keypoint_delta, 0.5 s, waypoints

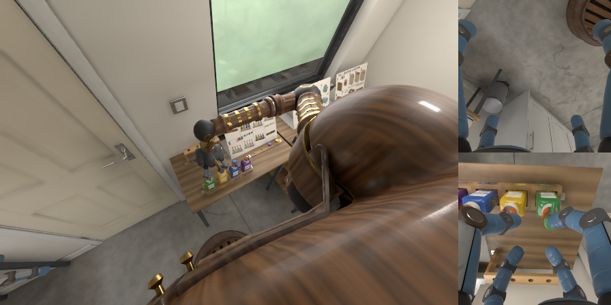R -88 697 388, 0 100 1, -97 0 23, 59, tips 0 -40 179, 39 0 179, 0 39 179, -39 0 179. L -610 540 -93, 0 100 0, 82 0 57, 195, tips 0 110 179, 110 0 179, 0 -110 179, -110 0 179. Base. Head -35 55. Camera 1733, 0 82 57, 100 0 0

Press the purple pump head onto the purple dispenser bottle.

R654507623506499525494500470t500499500i501500500m500501500r499500500 L502499501498501499499500499 B500500500
